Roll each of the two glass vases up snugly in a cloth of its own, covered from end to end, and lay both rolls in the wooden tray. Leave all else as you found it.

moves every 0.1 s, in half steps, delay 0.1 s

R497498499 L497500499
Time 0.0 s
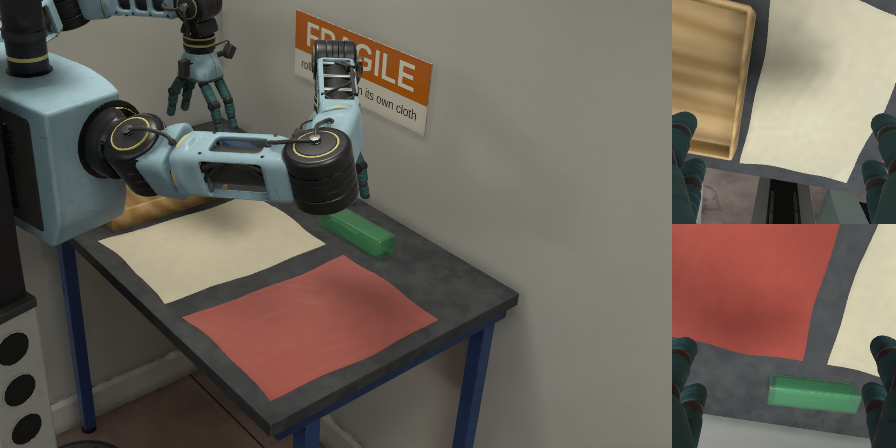C531 R504677575500600500422500562112t519434631i519566631m481566631r481434631e499634499 L443672628500600500578500438112t519566631i519434631m481434631r481566631e373628658

B500496496
B500485485
L499498498 B500470472
B499457459
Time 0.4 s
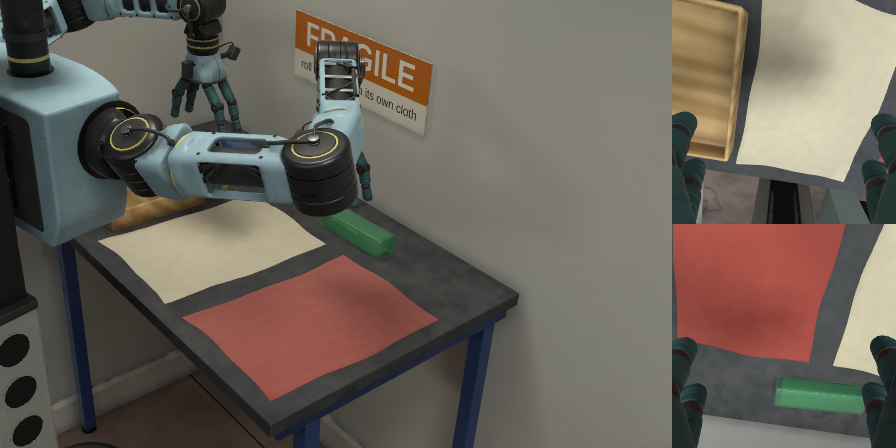C531 R506677570500600499423501564112t519434631i519566631m481566631r481434631e500634496 L446672626500600499577499436112t519566631i519434631m481434631r481566631e377628657

B499449451
R504502492 B499447448
B499450452
B499458459
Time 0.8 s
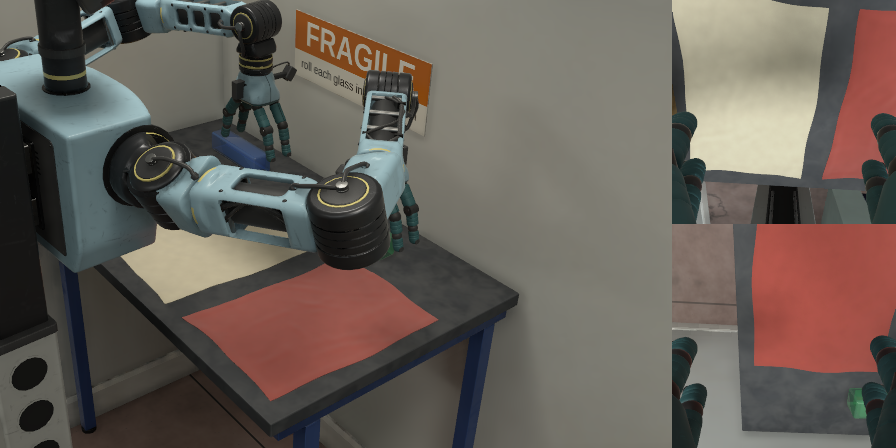C531 R526678537499600500433499574112t519434631i519566631m481566631r481434631e507634468 L474672600499600500567501426112t519566631i519434631m481434631r481566631e405627644

B499470471
B500484485
hold
hold
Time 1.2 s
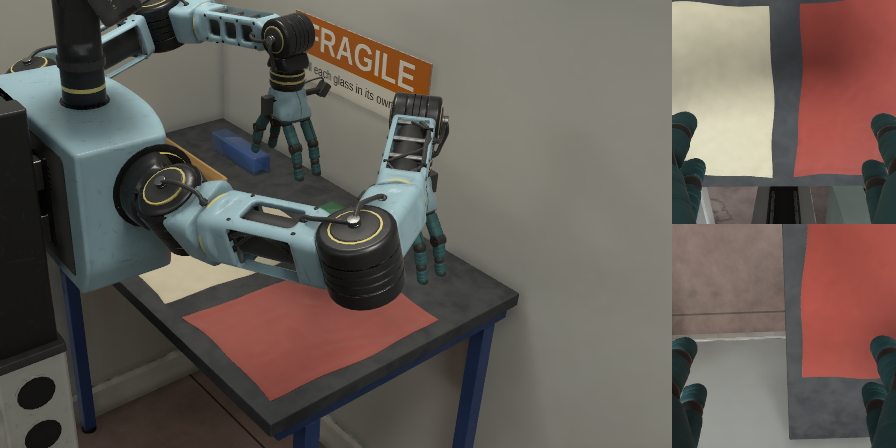C531 R532678520500600500438499579112t519434631i519566631m481566631r481434631e510634449 L485672587499600500562501421112t519566631i519434631m481434631r481566631e423628633

hold
hold
hold
hold
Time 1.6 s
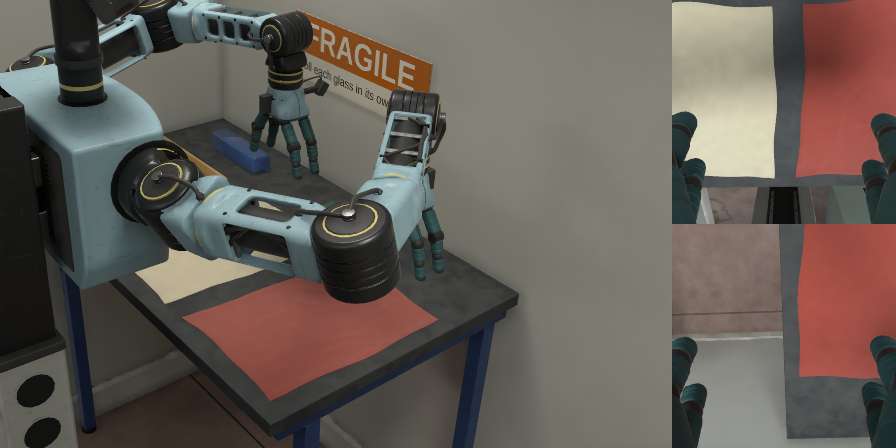C531 R531677522500600500438500578112t519434631i519566631m481566631r481434631e510634449 L484672588500600500562500422112t519566631i519434631m481434631r481566631e423628633

hold
hold
hold
hold
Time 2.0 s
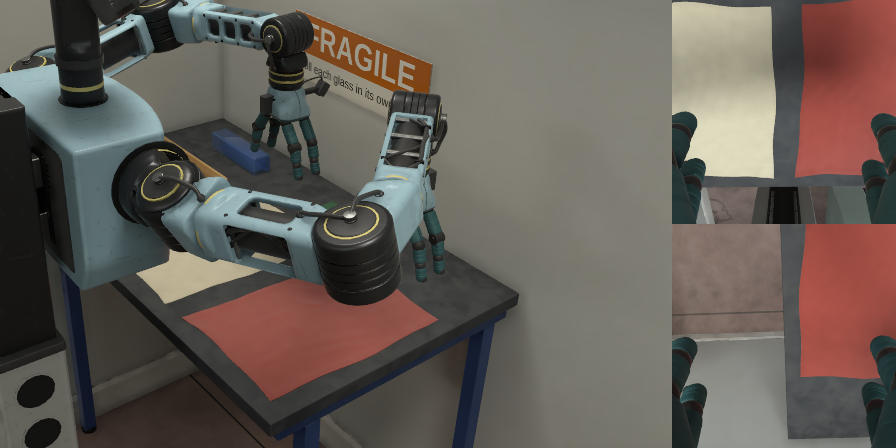C531 R532677521500600500438500578112t519434631i519566631m481566631r481434631e510634449 L484672588500600500562500421112t519566631i519434631m481434631r481566631e423628633

hold
R493506528499484498500t500509500i500491500m500491500r500509500 L488508536499484498500t500490500i500510500m500510500r500490500
R489514557501468496500t500512500i500488500m500488500r500512500 L475518573501470496500t500488500i500512500m500512500r500488500
R485520582500456494500t500511500i500489500m500489500r500511500 L467526603500458494500t500489500i500511500m500511500r500489500
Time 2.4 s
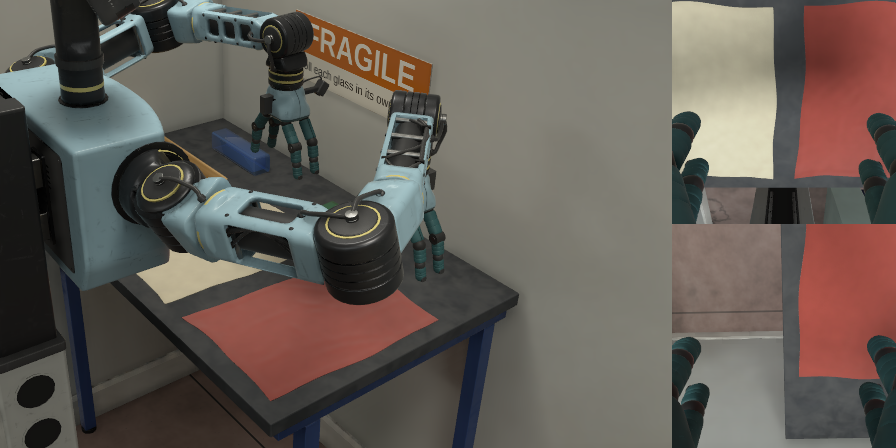C531 R532678522500600500437500578111t519437631i519564631m481564631r481436631e510634449 L484672588500600500563500422111t519563631i519436631m481436631r481564631e423628633

R483520589500452494500t500504500i500496500m500496500r500504500 L464528613500454494500t500498500i500501500m500501500r500499500
R483520587500450494500t500509501i500486502m500486502r500514502 L466528612500452494500t500490501i500515502m500515502r500485502
R484520585502450493500t500504500i500497500m500497500r500503500 L465528608500452494500t500496500i500504500m500504500r500496500
R485522582502450493500i500498499m500498499r500502499e523482575 L467528608500452494500i500502499m500502499r500498499
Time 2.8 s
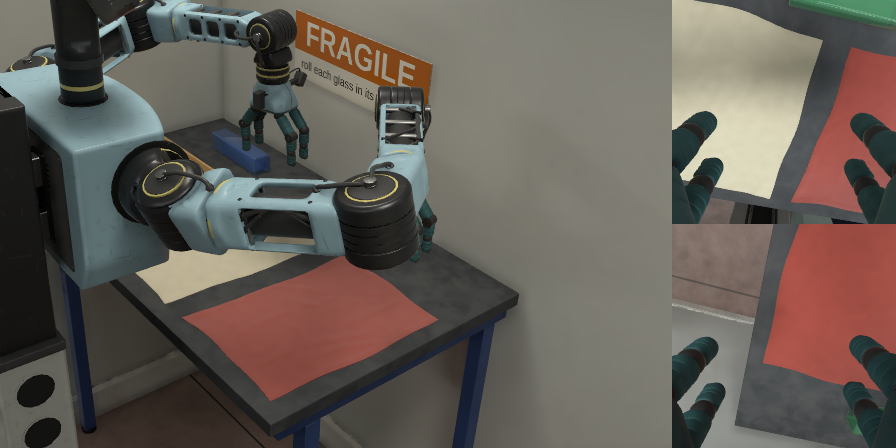C531 R529682537503600499417503555082t519450632i519549633m481549633r481451633e516630460 L479677609504600500583497444083t519550632i519450633m481450633r481550633e410631642

R486522584502450493500t500508500i500488500m500488500r500512500e520482578 L465526608500454494500t500496500i500506500m500506500r500494500
R484522586502450493500t500522498i500467496m500467496r500533496 L465528610500454494500t500481499i500527498m500527498r500473498
R484520586502450493500t500497499i500503499m500503499r500497499 L465528610500454494500t500495500i500507500m500507500r500492500
R484522585502450493500 L467528610500452494500t500508499i500491499m500491499r500509499
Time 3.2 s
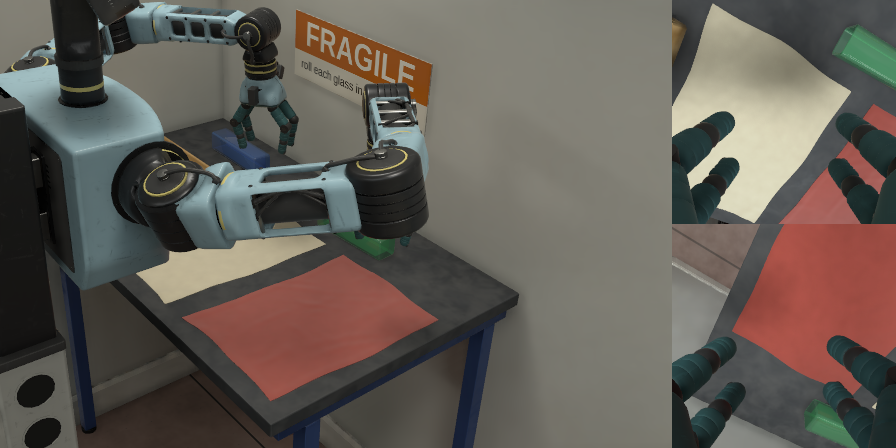C531 R527685552507600501405506529050t519465631i519531632m481531632r481469632e519627473 L473682627508600501595493468058t519538632i519464632m481464632r481536632e397635647

R486522584502452493500 L467526608501452496500
R486522584502452493500 L467528608501452496500
R486522584502450493500 L467528608502454495500t500502500
R486522584502450493500 L467528608502454493500e458506502
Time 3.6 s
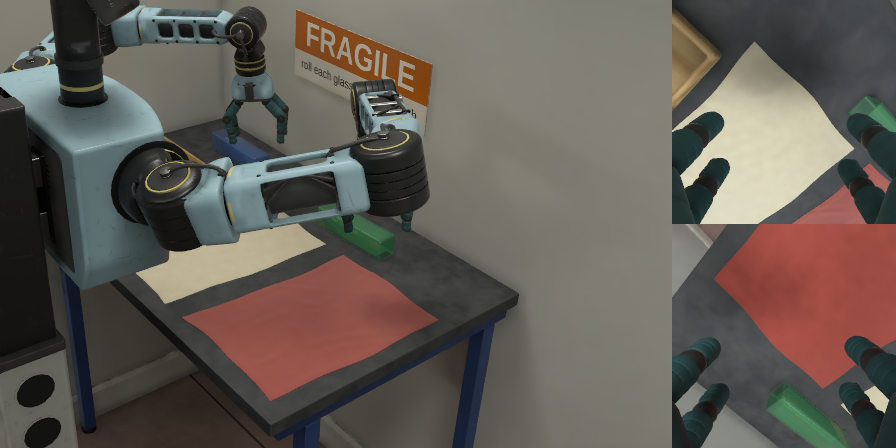C531 R525689566510599503400510502083t519450631i519549631m481549631r481451631e521627486 L468687645510599503599490496082t519550631i519451632m481451632r481549631e387638649

R486522584502450493500e494504577 L467528608502454493500
R486520584504450492500 L467526608502452493500
R486520584502450493500 L467526608502452493500
R486522584502450493500 L468526605500452494500
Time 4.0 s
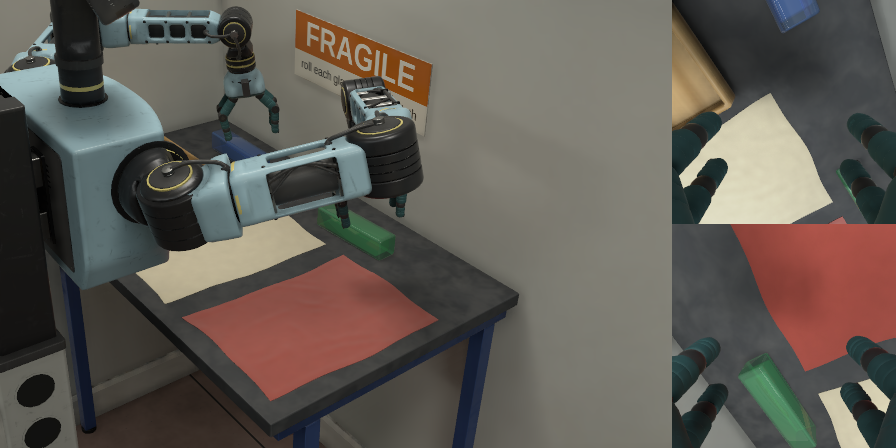C531 R523693580512599506405513473083t519450631i519550631m481550631r481450631e520628499 L463692664513599506596486522083t519550631i519450631m481450631r481550631e380639649

R488522583502452493500 L468528605500452494500
R487524581504450492500 L468528605502454493500
R489526581504452492500 L469530603502454495500
R487534581502458493500 L470538600502462495500
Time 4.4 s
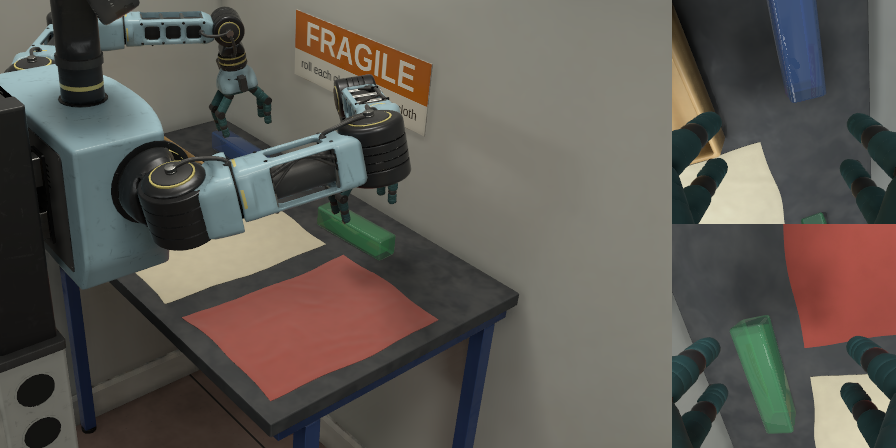C531 R521697593513599509414516451083t519450631i519550631m481550631r481450631e518631512 L458696680514599508588484545083t519550631i519450631m481450631r481550631e378641649

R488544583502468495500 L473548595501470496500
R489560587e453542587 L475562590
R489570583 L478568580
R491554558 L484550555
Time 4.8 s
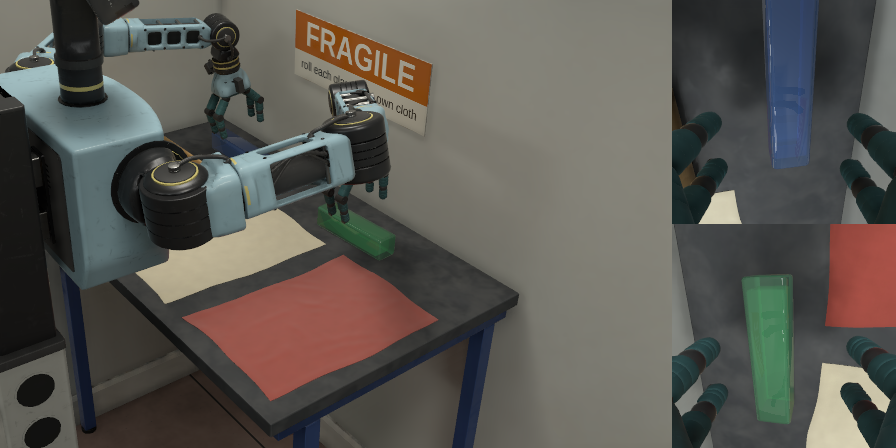C531 R519705609513598512427518434084t519450631i519550631m481550631r481450631e512637525 L453705699515598510577482561083t519550631i519450631m481450631r481550631e381644649

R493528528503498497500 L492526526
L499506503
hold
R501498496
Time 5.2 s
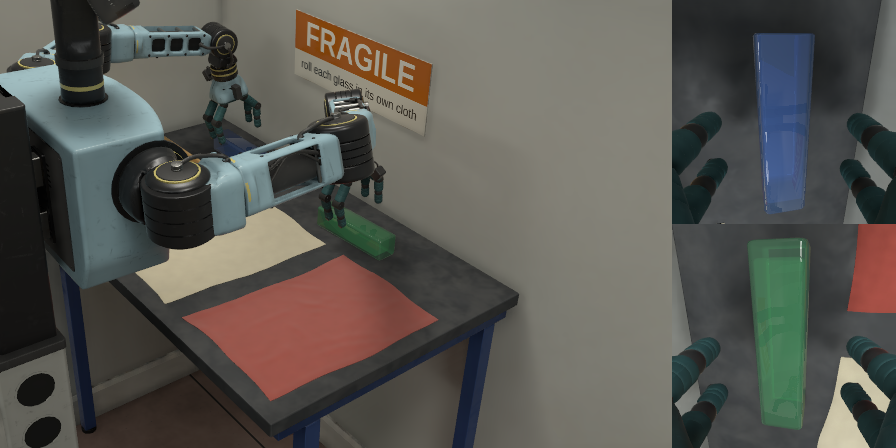C531 R518711615514598513428519433084t519450631i519550631m481550631r481450631e507641532 L451711705515598511577481561083t519550631i519450631m481450631r481550631e384647649

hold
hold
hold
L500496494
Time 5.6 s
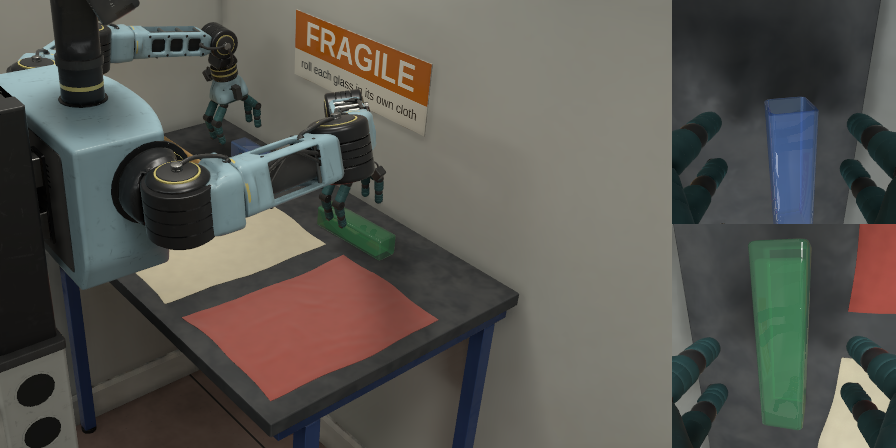C531 R518711615514598513428519433084t519450631i519550631m481550631r481450631e507641532 L451711705515598511577481561083t519550631i519450631m481450631r481550631e384647649

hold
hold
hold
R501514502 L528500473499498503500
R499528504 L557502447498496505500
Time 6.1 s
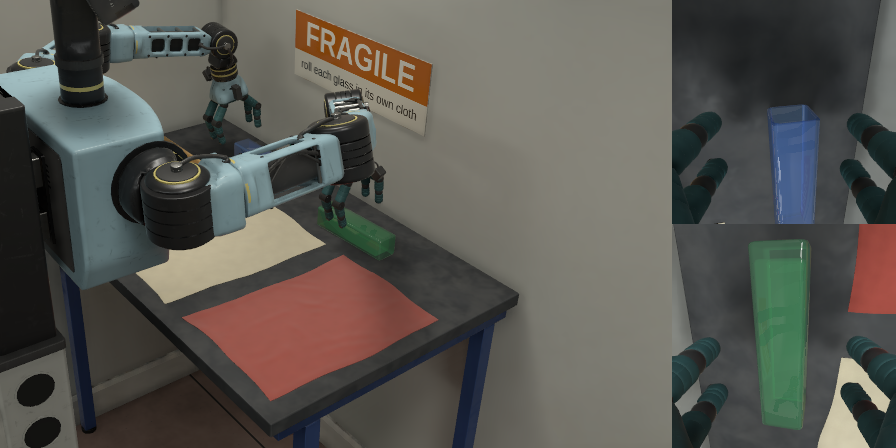C531 R518711615514598513428519433084t519450631i519550631m481550631r481450631e507641532 L451711704515598512577481561083t519550631i519450631m481450631r481550631e384647649

R502536506 L580506426496494506500
R503534503500500500500 L582510426496494506500
R504530501 L564520441
R503528501 L545530460499498503500
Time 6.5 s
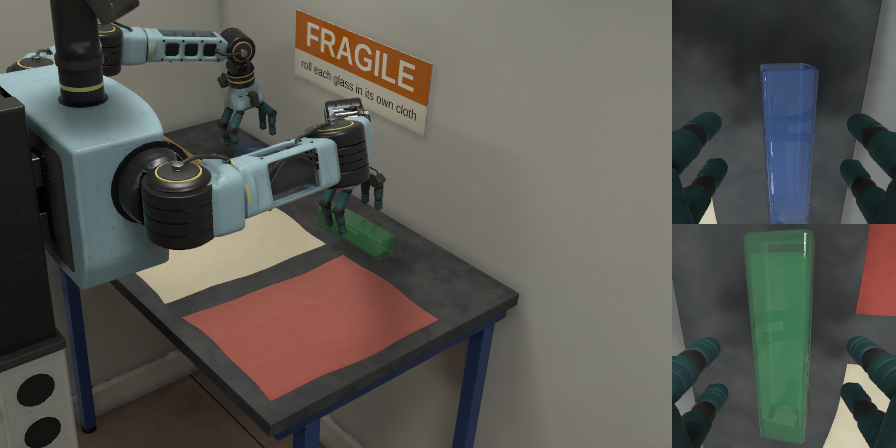C531 R519716616514598513428519433084t519450631i519550631m481550631r481450631e505645534 L462712695512599510575485564083t519550631i519450631m481450631r481550631e391648649

R503530501 L525540480
R503530501 L514546493
R504532501 L508550499
R503530501 L504548501
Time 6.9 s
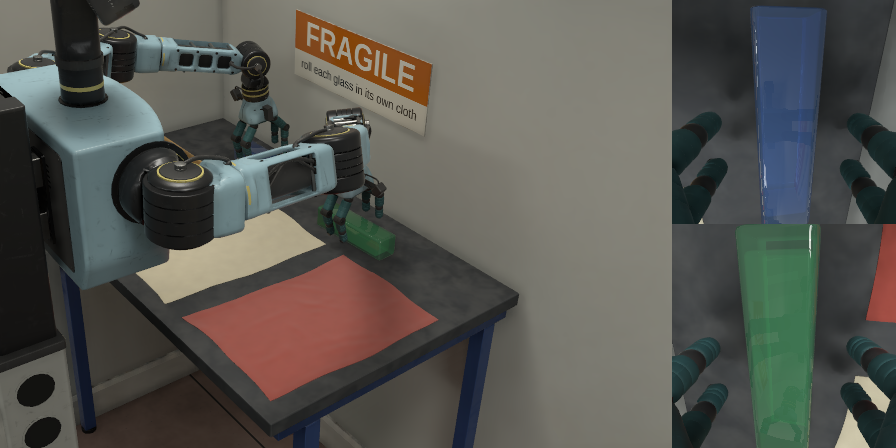C531 R519721617514598513428519433084t519450631i519550631m481550631r481450631e504648535 L468718690510599509575486565083t519550631i519450631m481450631r481550631e397650647

R502520499 L502534499500500500500
hold
hold
L499498496
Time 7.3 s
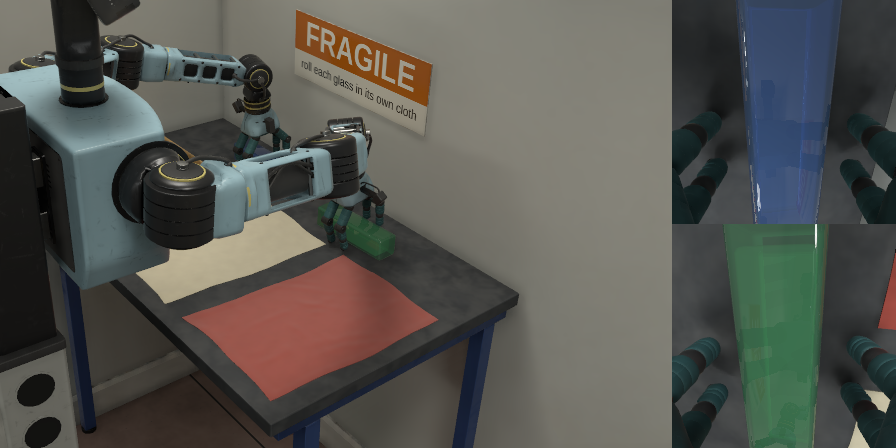C531 R520725618514598513428519433084t519450631i519550631m481550631r481450631e502651536 L469725691510599509575486565083t519550631i519450631m481450631r481550631e399653646

hold
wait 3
R498496494
hold
hold
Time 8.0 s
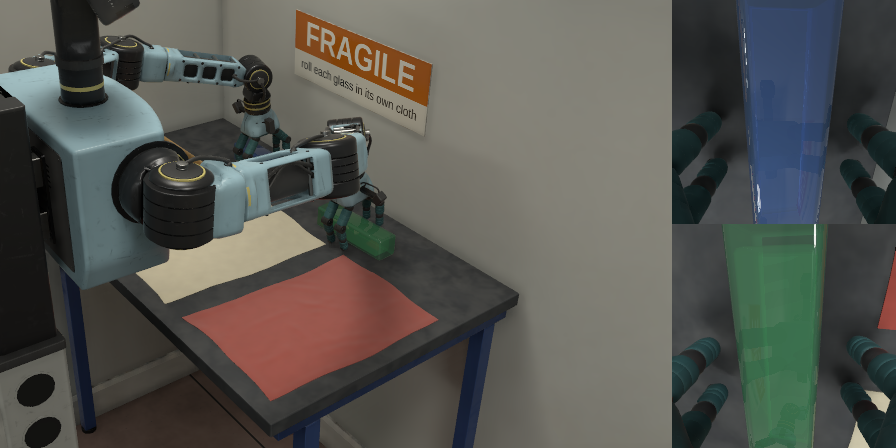C531 R520725617514598513428519433084t519450631i519550631m481550631r481450631e503651536 L469725691510599509575486565083t519550631i519450631m481450631r481550631e399653646

hold
hold
Rt500513500i500488500m500488500r500512500 Lt500488500i500511500m500511500r500489500
hold
Rt500513500i500488500m500488500r500512500 Lt500489500i500511500m500511500r500489500
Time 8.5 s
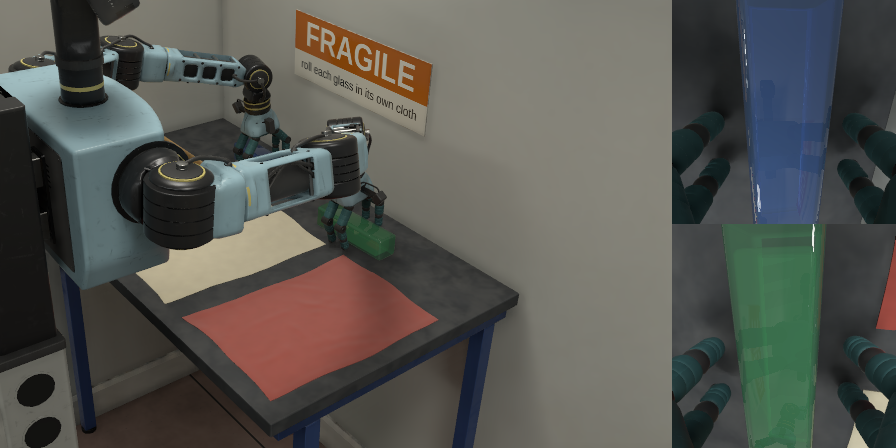C531 R520725617514598513428519433071t519457631i519544631m481544631r481456631e503651536 L469725691510599509575486565072t519543631i519455632m481455632r481545632e399653646

Rt500512500i500488500m500488500r500512500 Lt500488500i500511500m500511500r500489500
Rt500511500i500488500m500488500r500512500 Lt500488500i500511500m500511500r500489500
Rt500503500i500495500m500495500r500505500 Lt500495500i500511500m500511500r500489500
Rt500508498i500487497m500487497r500513497 Lt500496500i500505500m500505500r500495500
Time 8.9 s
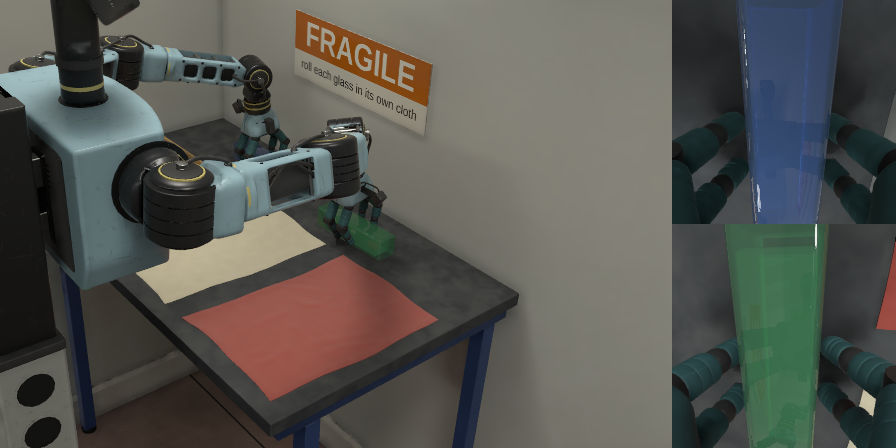C531 R520725617514598513428519433045t519470631i519531631m481531631r481469631e503651536 L469725691510599509575486565046t519529631i519468632m481468632r481532632e399653646

Rt500516496i500476493m500476493r500524493 Lt500496499i500505499m500505499r500495499
Rt500521493i500469489m500469489r500530489 Lt500486496i500517495m500517495r500483495
Lt500479493i500530489m500529489r500471489
Rt500519494 L499496496t500477492i500533487m500533487r500469488
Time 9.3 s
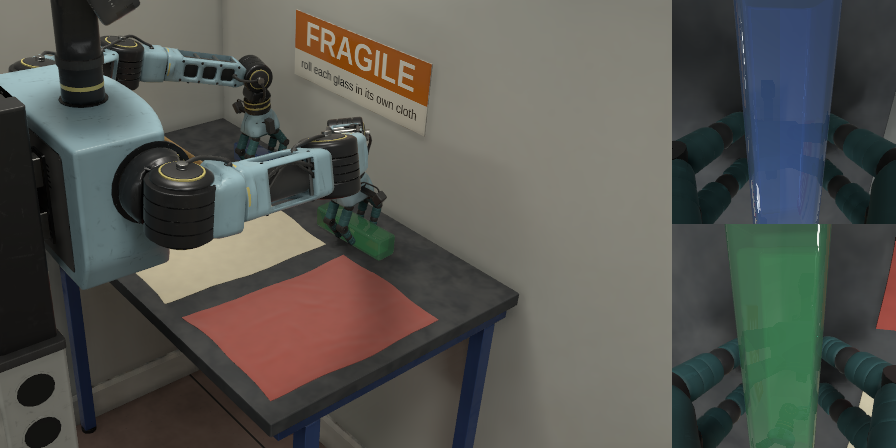C531 R520725617514598513428519433041t519472630i519529631m481529631r481472630e503651536 L469725691510599509575486565041t519528631i519470631m481471631r481528631e399653646

L499494496t500479493i500532488m500532488
R499486496r500527490 L499480496t500480494m500531489r500472490
R499466496 L499458496t500481494i500530489m500530489
R501440496e506464498 L498430494
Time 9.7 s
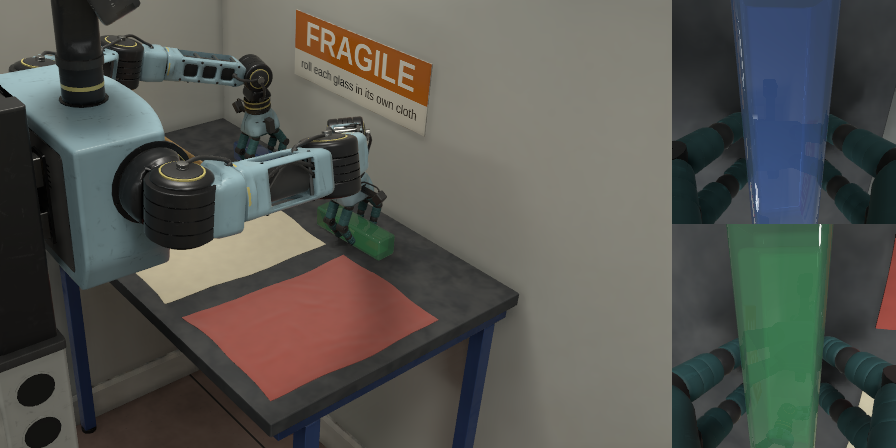C531 R520725617514598513428519433041t519473630i519529631m481529631r481472630e503650536 L469725691510599509575486565040t519527630i519471631m481471631r481527631e399653646

R497420492 L496410489m500529490r500473491
R496414482 L494408472i500529490r500474491
R492422467500502500500 L491424450t500482495
R490442444 L487448422
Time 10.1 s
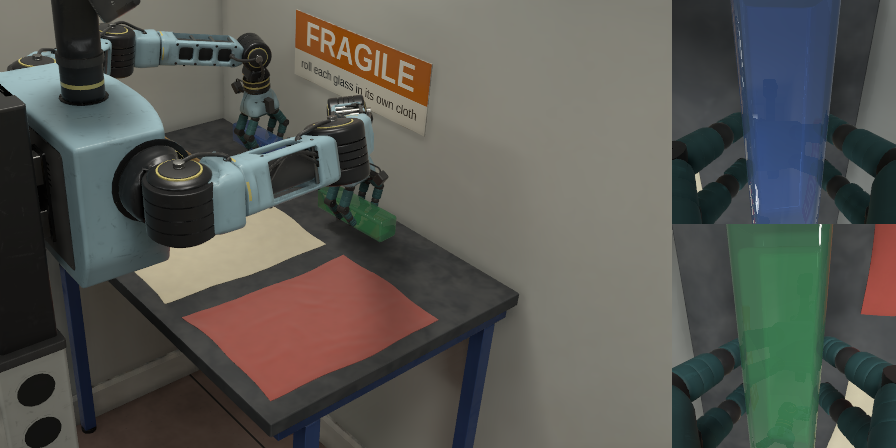C531 R520712616514598513428519433040t519473630i519529631m481529631r481472630e505643534 L469711689510599509575486565040t519527630i519471631m481471631r481527631e396648648

R486462420500504500500 L483470395500502500500
R480480399 L480486375e451488507
R477490385499504503500 L479494365498504501500e457488505
R475494379499506503500e542478404 L477496361
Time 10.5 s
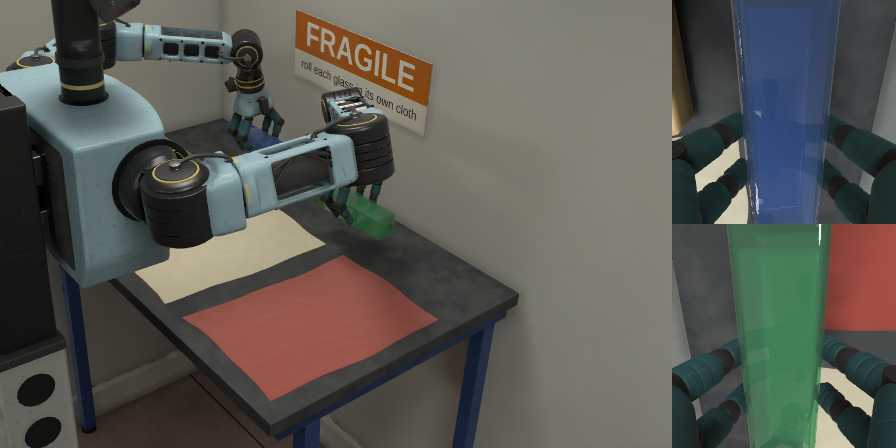C531 R517706604515598514427520435040t519473630i519529631m481529631r481472630e513637523 L466706673511599510575485564040t519527630i519471631m481471631r481527631e387644649

R475498379e534478405 L477496361
R475498379498506501500e527478403 L477498361498502501500
R475498379 L477498361498504501500
R476502381498506501500 L478500363
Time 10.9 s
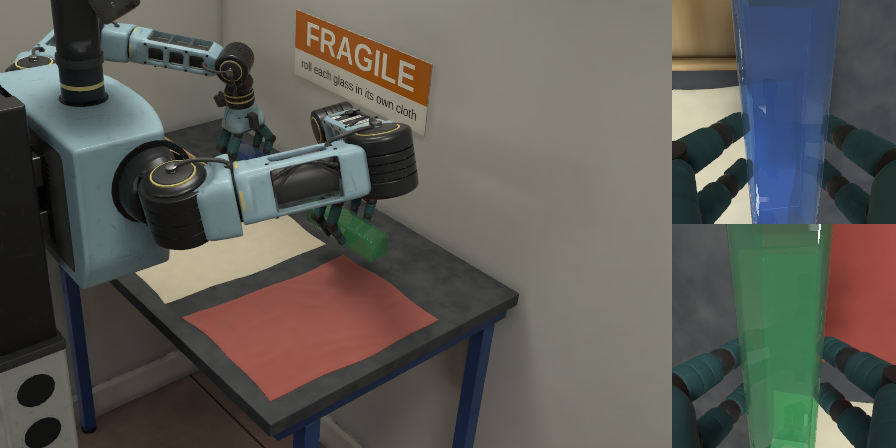C531 R514706587515598514425520437040t519473630i519529631m481529631r481473630e520633506 L463706653511599510576485563040t519527630i519471631m481471631r481527631e381643649

R477508385 L479502365
R479520395497504503500 L480514373496502501500
R480532405 L482528385
R482546415 L482546398
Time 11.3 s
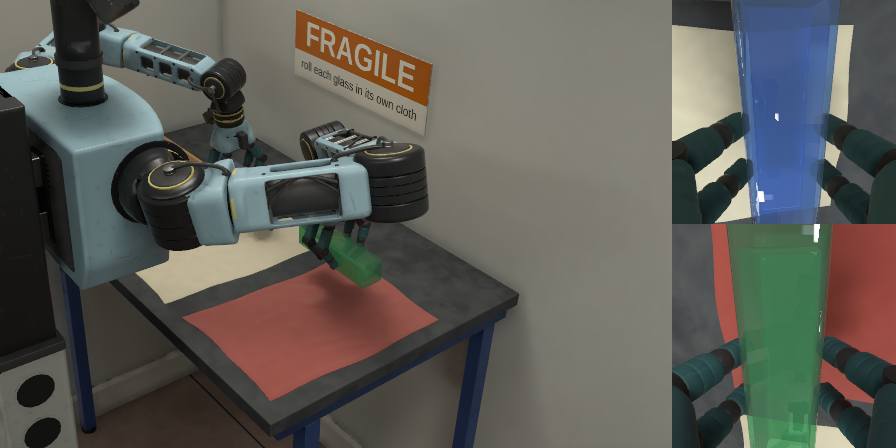C531 R510708566515598513424520439040t519473630i519529631m481529631r481473630e522632489 L460707629511599510577485562040t519527630i519471631m481471631r481527631e382643649

R482556421 L484560408498502501500
R484550438 L487554428
R490530461 L490534455
hold
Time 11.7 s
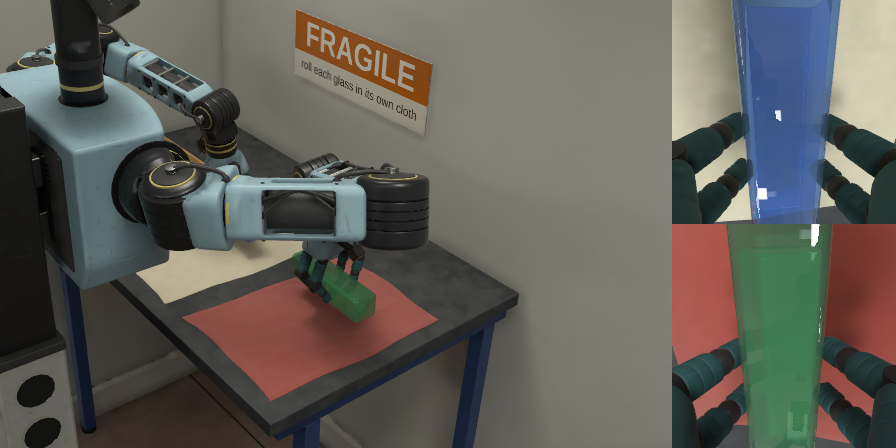C531 R508716553514598512423519439040t519473630i519529631m481529631r481473630e522637479 L457716614510599509578486561040t519527630i519471631m481471631r481527631e387648649

hold
hold
R497498499
hold
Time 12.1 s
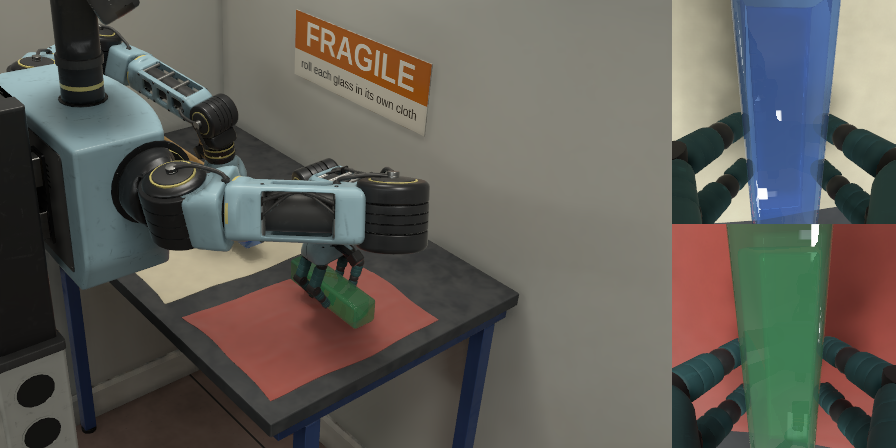C531 R508717553514598512423518439040t519473630i519529631m481529631r481473630e522637477 L457717613510599509578486561040t519527630i519471631m481471631r481527631e388649649

L499496498
R497498499
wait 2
R497518499e502502510 L498516501
R496534499e502508518 L498534501
R496540499 L497542499
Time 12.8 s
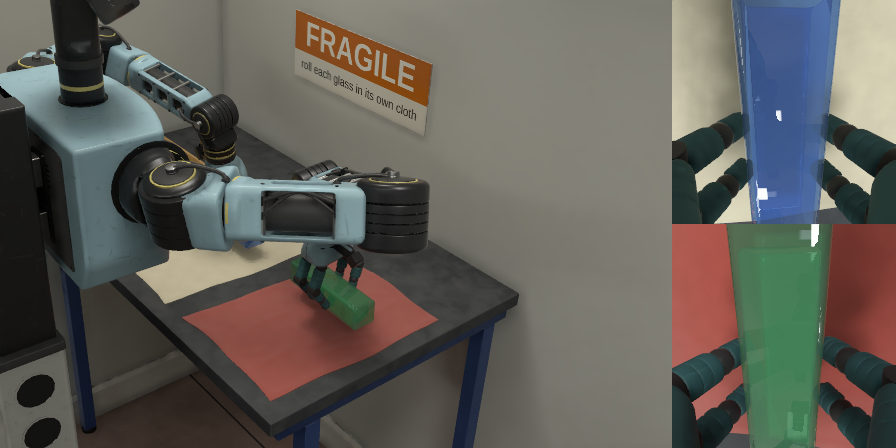C531 R507719552514598512423518439040t519473630i519529631m481529631r481473630e522637478 L457718613510599509578486561040t519527630i519471631m481471631r481527631e388649649

R497532499 L497532499
L497516499
L497506499
R497500499
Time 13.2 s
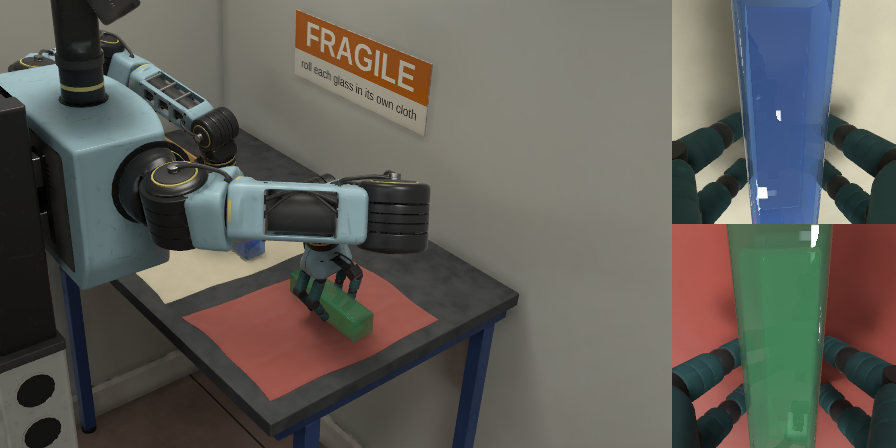C531 R507724553514598512423518439040t519473630i519529631m481529631r481473630e522639480 L457724613510599509578487561040t519527630i519471631m481471631r481527631e389651649

R497498499
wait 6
Rt500509498i500484496m500484496r500514497 Lt500491498i500515496m500515496r500487497
R497492497t500499500i500499500m500499500r500499500 L497492499t500499500i500499500m500499500r500499500
R494472496t500498500i500502500m500502500r500498500 L495472498t500502500i500498500m500498500r500502500
R492450495500502500500t500496500i500504500m500504500r500496500 L494448496t500504500i500497500m500497500r500504500e494476502
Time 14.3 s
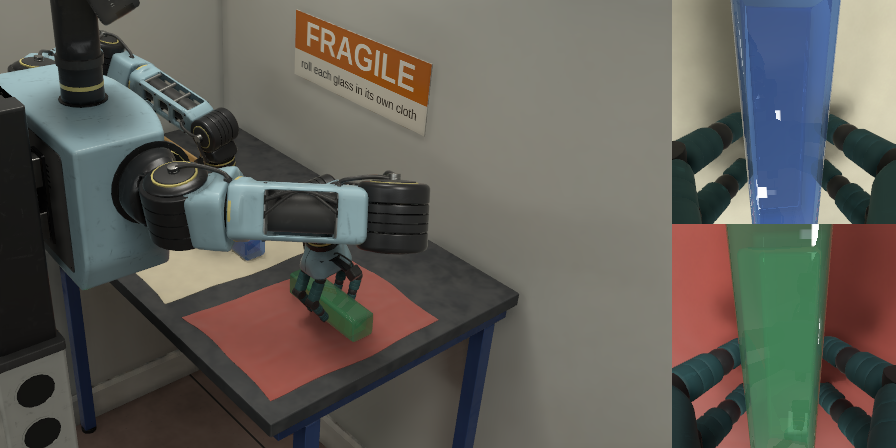C531 R507724553514598512423518439042t519471630i519530631m481530631r481471631e522639480 L457724613510599509578486561042t519528631i519469631m481470631r481528631e389651649

R492422495494502506500t500490500i500510500m500510500r500490500 L494422496496500506500t500511500i500491500m500491500r500511500e497464503
R494410496488500513500t500487500i500511500m500511500r500487500 L494412496491500510500t500513500i500489500m500489500r500513500e501462502
R497430497488500515500t500491501i500508500m500508500r500491500 L495432498491500512500t500509500i500493500m500493500r500509500e503468503
Rt500497501e499494496 L497462499r500504500e503484501
